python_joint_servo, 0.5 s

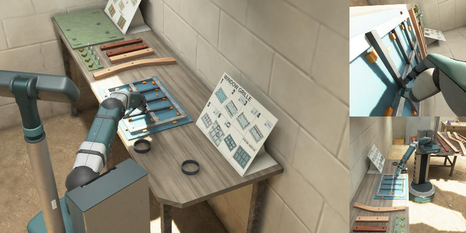R joints 53 74 50 6 -39, 546 -648 30, -10 -48 -87, 92 -38 10, 3, tips 13 34 124, 16 61 125, 6 44 68. Torso joints 688. Base. Camera -977 522 1431, 60 -53 -60, -67 -75 0
arm.servo_j([0.916, 1.286, 0.872, 0.098, -0.676])
arm.gripper.move(0.003)
arm.move_thumb(0.013, 0.034, 0.124)
arm.move_index(0.016, 0.061, 0.125)
arm.move_middle(0.006, 0.044, 0.068)
torso.move(0.688)
base.move(0.000, 0.000, 0.000)

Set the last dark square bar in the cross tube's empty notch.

arm.servo_j([0.896, 1.239, 0.964, 0.069, -0.644])
arm.gripper.move(0.010)
arm.move_thumb(0.014, 0.030, 0.124)
arm.move_index(0.015, 0.064, 0.125)
arm.move_middle(0.006, 0.044, 0.069)
